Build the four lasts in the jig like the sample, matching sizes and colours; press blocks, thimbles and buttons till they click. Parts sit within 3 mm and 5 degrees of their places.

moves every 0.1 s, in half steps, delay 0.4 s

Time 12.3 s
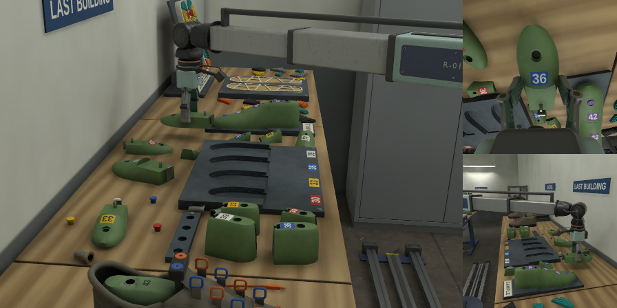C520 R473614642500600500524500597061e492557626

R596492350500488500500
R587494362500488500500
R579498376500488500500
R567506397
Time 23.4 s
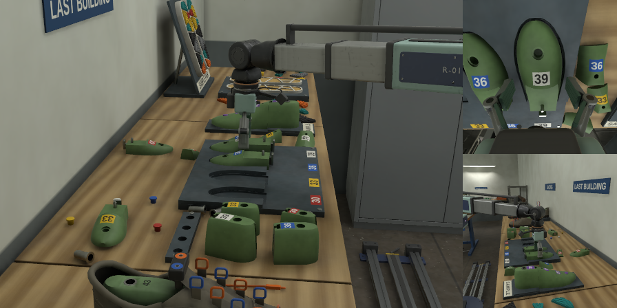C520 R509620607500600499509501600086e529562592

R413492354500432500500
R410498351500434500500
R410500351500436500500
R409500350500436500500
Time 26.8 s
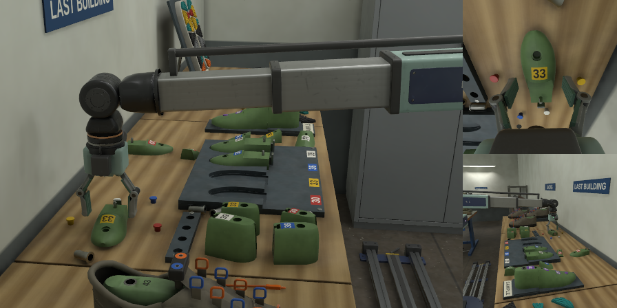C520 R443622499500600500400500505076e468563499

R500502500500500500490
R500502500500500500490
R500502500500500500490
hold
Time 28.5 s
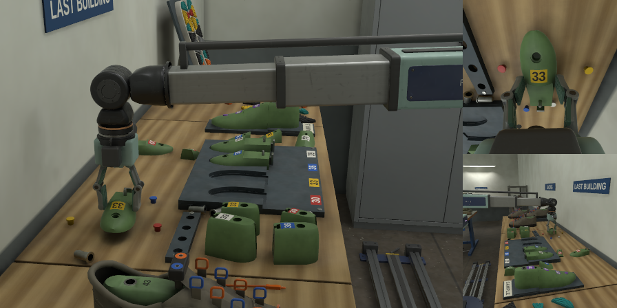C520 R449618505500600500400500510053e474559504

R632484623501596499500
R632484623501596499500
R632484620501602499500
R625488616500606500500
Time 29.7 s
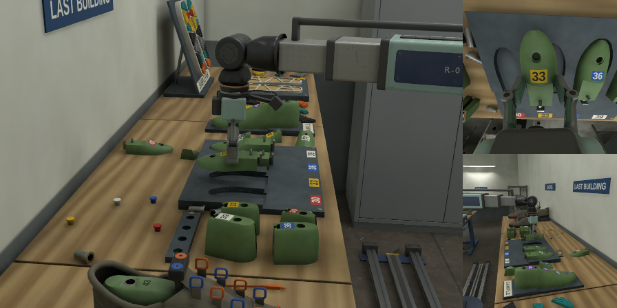C520 R502610553499600500502500600053e527553545

hold
R500500500
hold
hold
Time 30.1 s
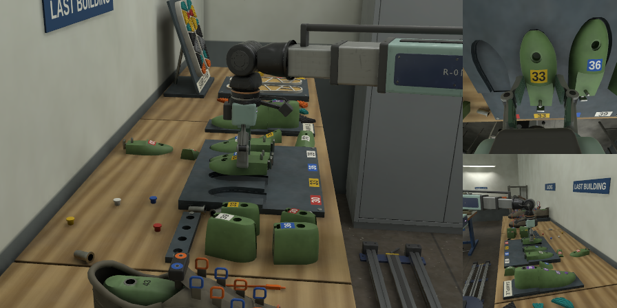C520 R508615560500600500510500600053e531557549

R501506499494500500500
R501512499490498499500
R503520500490498499500
R501526501
R500528500
R500526500
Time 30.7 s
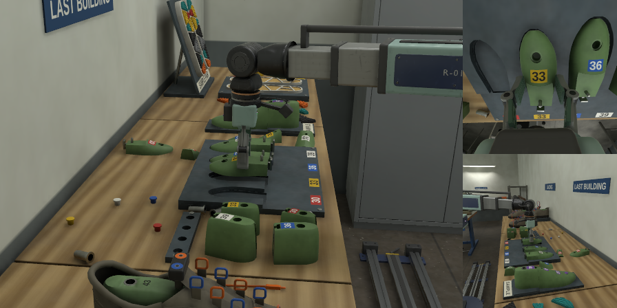C520 R508616560500600500510500600053e531557549

hold
R500510500500500500517
hold
hold
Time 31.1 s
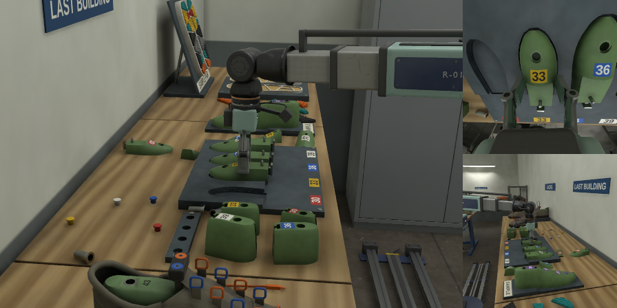C520 R509620560500600495509505599053e531561552

R500502500
hold
hold
hold
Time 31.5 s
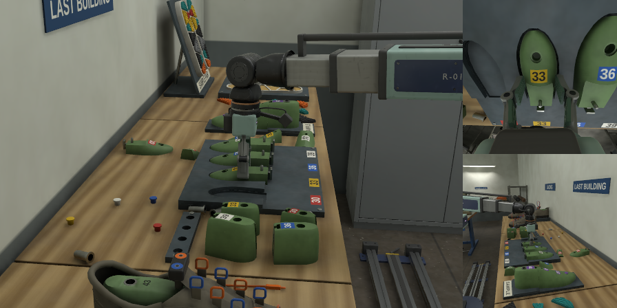C520 R508622560500600495509505599054e531563552

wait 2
R500492500
R494482503
R475462520
R454448539500508500497
R443452550500542497500
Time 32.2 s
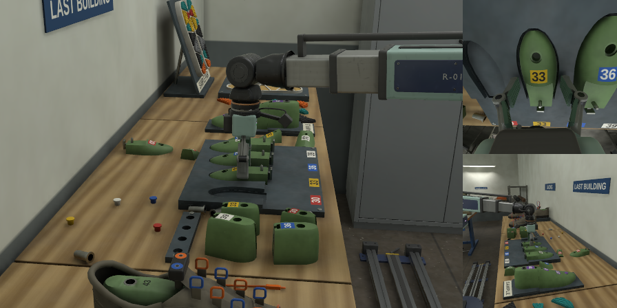C520 R508622560500600495509505599070e531563552

R443466550500580494500
R441478552498614493500
R437486556498634493500
R426492565497644492500
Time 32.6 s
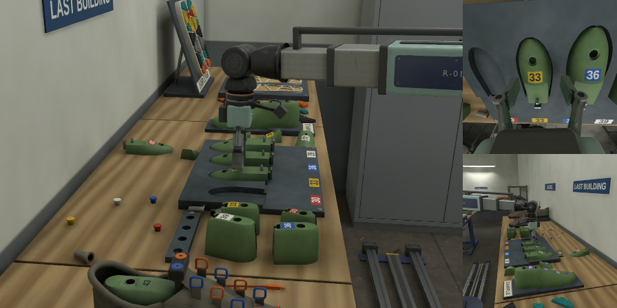C520 R506617562500600495510505599070e528559554

R413496575496650493500
R403498582494650494500
R399498586493650496500
R398496588494650497500
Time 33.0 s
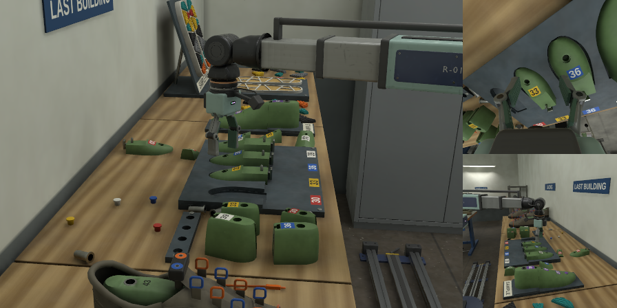C520 R495613571501600494565504576067e518555562

R398496588493652499500
R398498588493652502500
R402498586492652503500
R411498578493650504500
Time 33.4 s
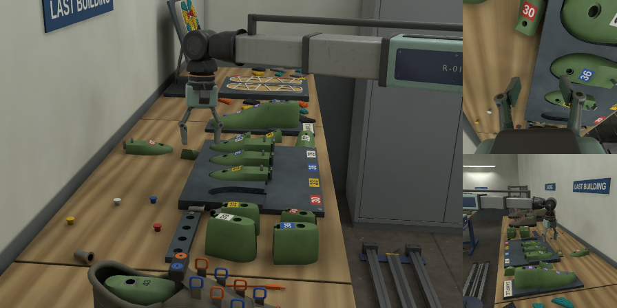C520 R482612582499600492599502516067e505555575

R422500566494648506500
R436500555496636507500
R445502547497618506500
R447506549497580506500
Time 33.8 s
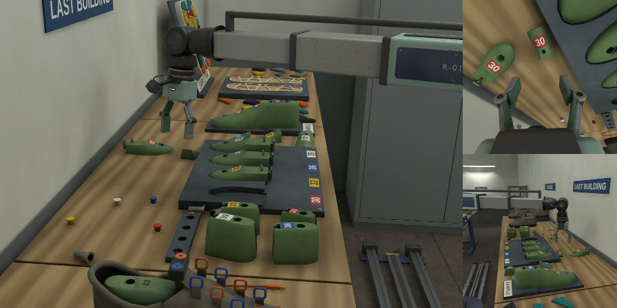C520 R465612598491599492573501431067e493555588

R445512547
R457518539500518503500
R471520524
R487516510
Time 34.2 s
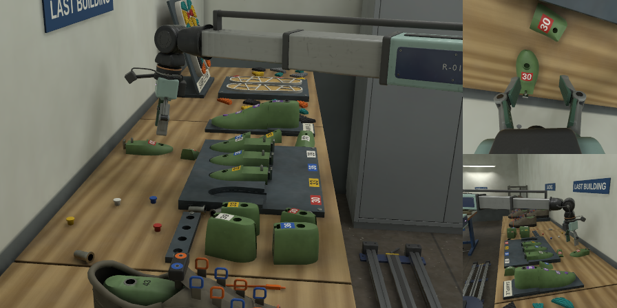C520 R455612607484599498510500401067e485555594

R496510504
hold
hold
hold
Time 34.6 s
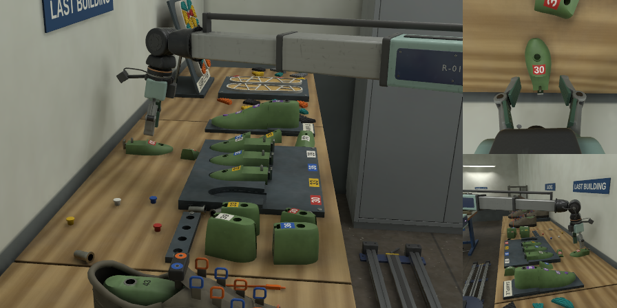C520 R448614612483599500497500400067e479557599

R500506500
R499514499
R499530499
R499544499
R499544499
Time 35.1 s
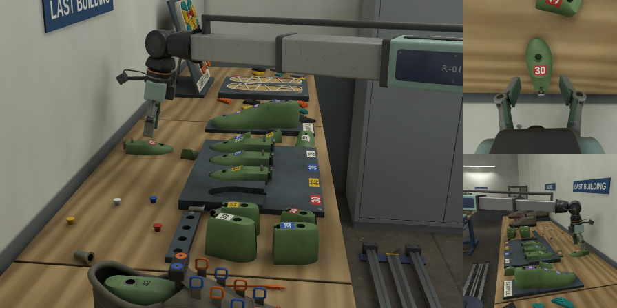C520 R448615613483599500497500400067e479558600

R499534499500502500460
R497520500500502500460
R497510500501500501460
R497504500500500500460
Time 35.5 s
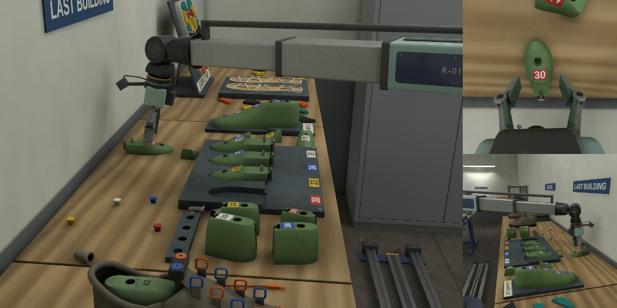C520 R448620613483599500497500400067e479562600

R500506500500500500490
R497512500499500499490
R497524500499500499490
R499518501501500499467
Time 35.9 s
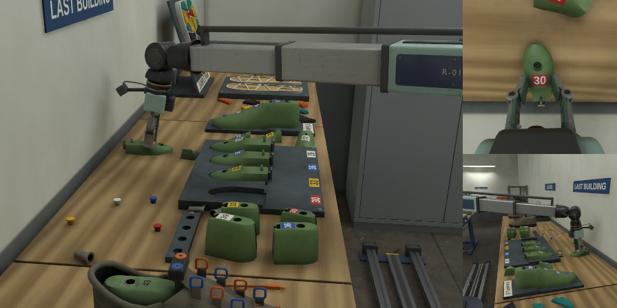C520 R447622613482598501497500400039e478565599

hold
R497522500500500497500
hold
hold
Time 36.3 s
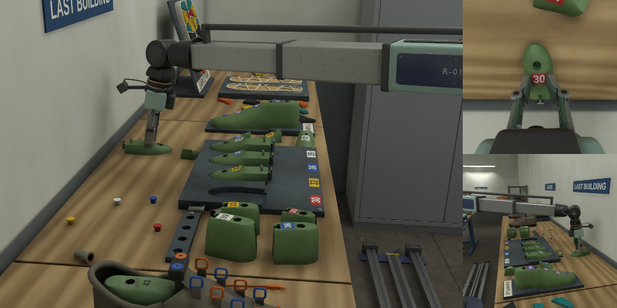C520 R447621613481598500497500400029e479564599

R494528500499500496540
R496528499499500496540
R496528499499500496540
R494528500499500496540
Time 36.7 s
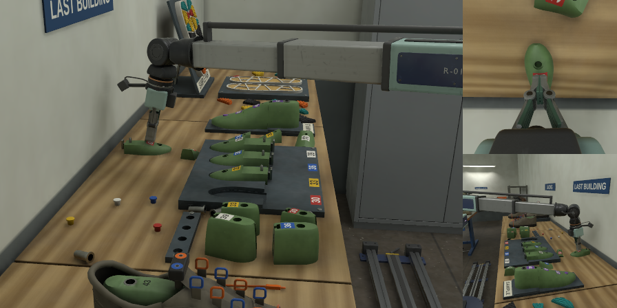C520 R448620613481598501497500400000e479563599

R496524501500500497540
R499510501500500497520
hold
R500498500
hold
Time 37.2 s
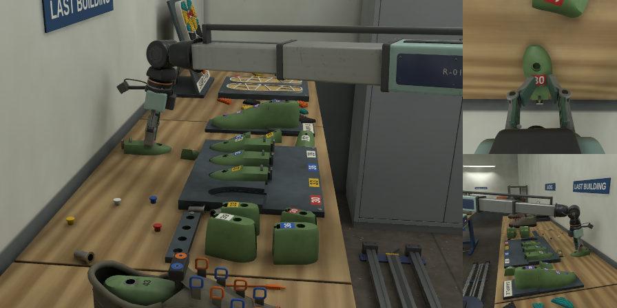C520 R447622612481598501497500400043e479565599

hold
hold
R500494500
R500486500
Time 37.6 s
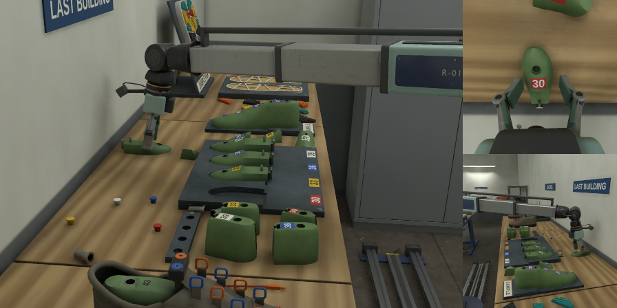C520 R447624613483598501497500400067e478566599

R500470500
R500456500
R500456500
R500466500
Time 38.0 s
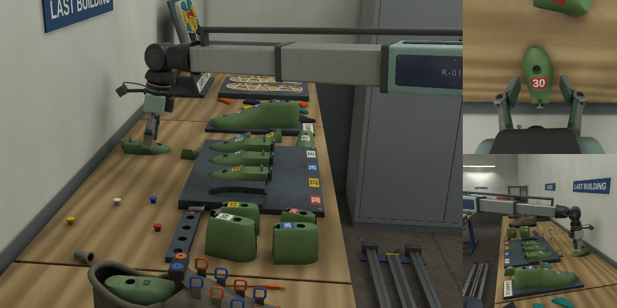C520 R447623613483598501497500400068e478565599

R500480500
hold
hold
hold
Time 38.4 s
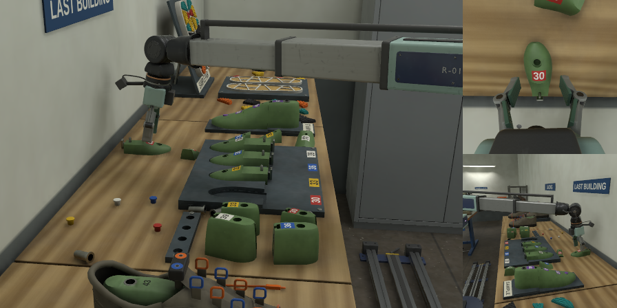C520 R447619613483598501497500400068e478560599

hold
R500494500
R500490500
R501488499
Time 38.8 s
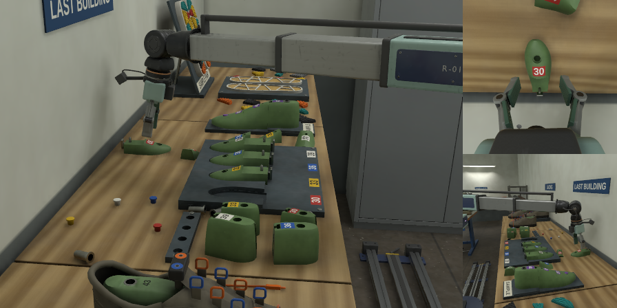C520 R447615613483598501497500400068e478558599

hold
R503502500
R500510500
hold
hold
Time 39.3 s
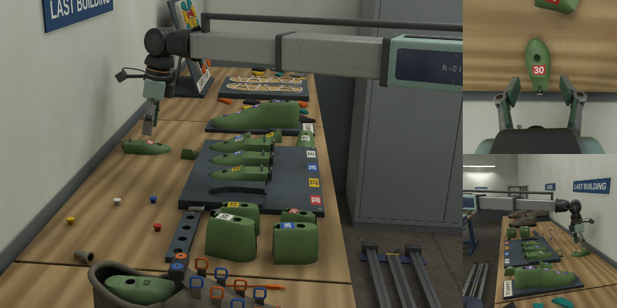C520 R447614613483598501497500400068e478557599

R500504500
hold
hold
hold
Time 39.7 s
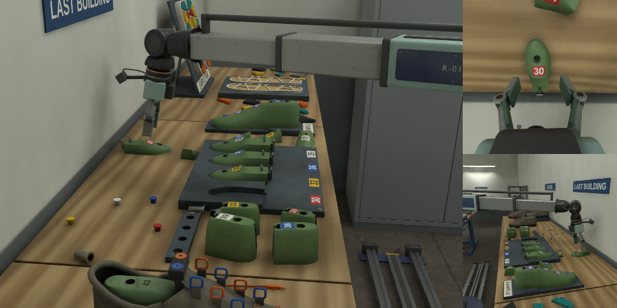C520 R447615613483598501497500400068e479558599

R497504503
R494512503499502501500
R492530503499504501500
R494546503
R496546501
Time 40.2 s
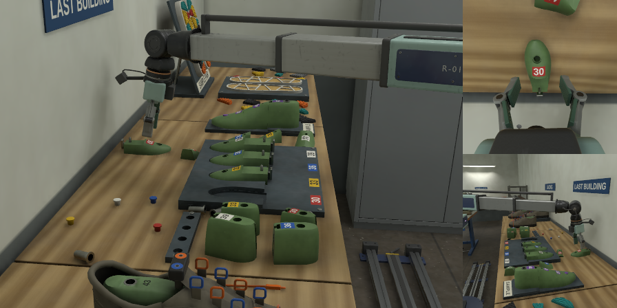C520 R447615613483598501497500400068e479558599

R499536501500502500460
R497522500500500500460
R497512500500500500460
R497504500500500500460
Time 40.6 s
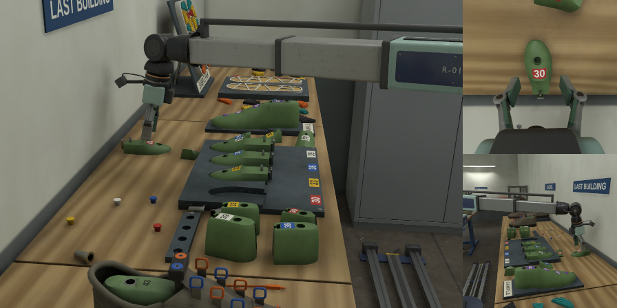C520 R446619613482598500495500400068e478561600

R499504499500500500490
R497508500500500500490
R497514500501500499490
R497516500500500497490
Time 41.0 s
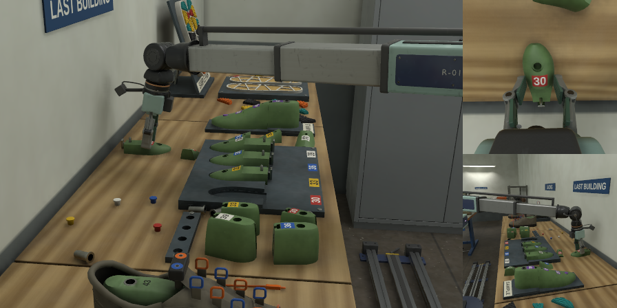C520 R446623613482598501495500400041e477565600

R497516500500500497490
R497520500499500499490
R497520500499500499490
R497522500499500499490
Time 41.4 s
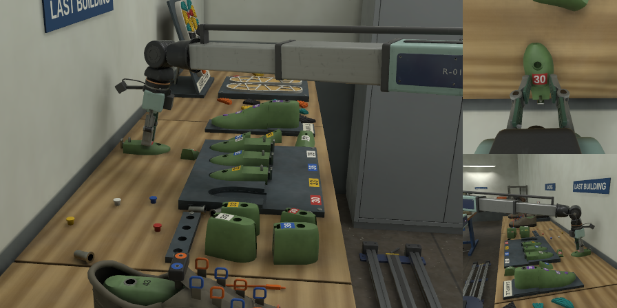C520 R446622613481598501495500400032e478564600

R497524500499500496490
R496524499499500496490
R496528499499500496486
hold
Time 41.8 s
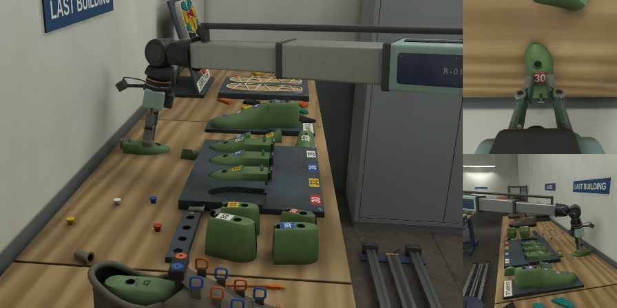C520 R446620613481598501495500400020e478564600

R494530500499500496540
R494528500499500496540
R494528500499500496540
R494528500499498496540
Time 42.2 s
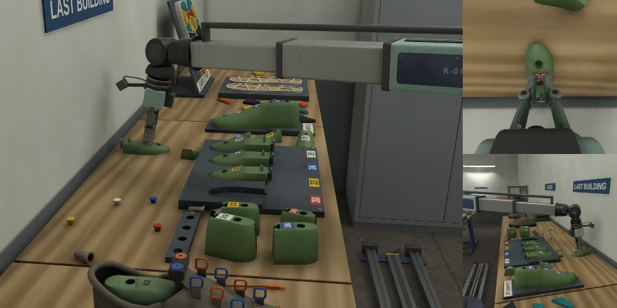C520 R446620613480598501495500400004e478563600

R497522500500500497536
hold
R500502500
hold
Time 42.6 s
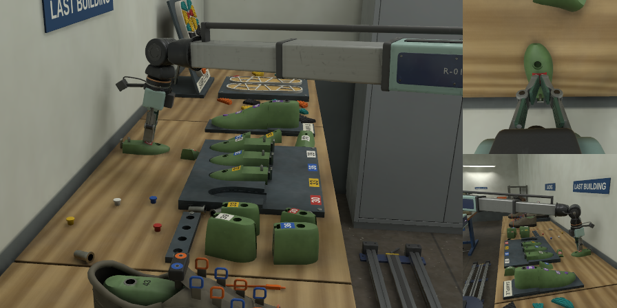C520 R446621613481598501495500400028e478564600

hold
hold
R500494500
R500486500
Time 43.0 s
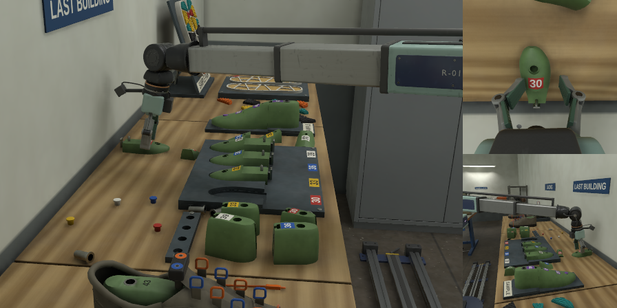C520 R446624613482598501495500400066e478566600

R500468500
R500456500
R500456500
R500466500
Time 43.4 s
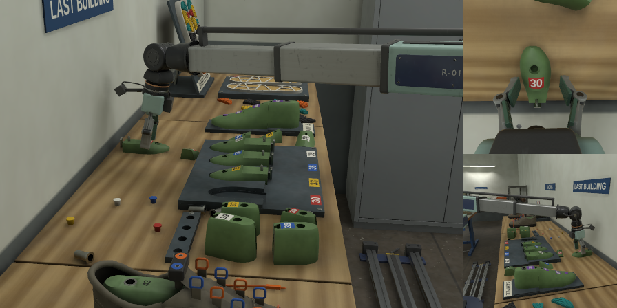C520 R446623613482598501495500400068e477565600

R500478500
hold
hold
hold
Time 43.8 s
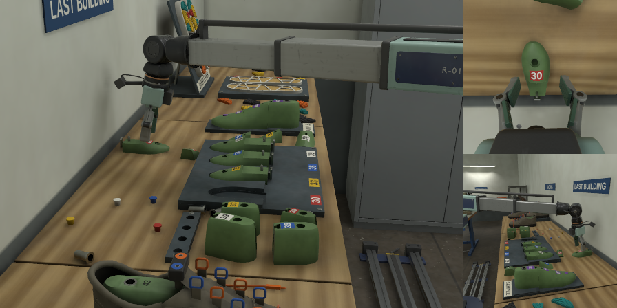C520 R446618613482598501495500400068e477560600

hold
R500496500
R500490500
hold
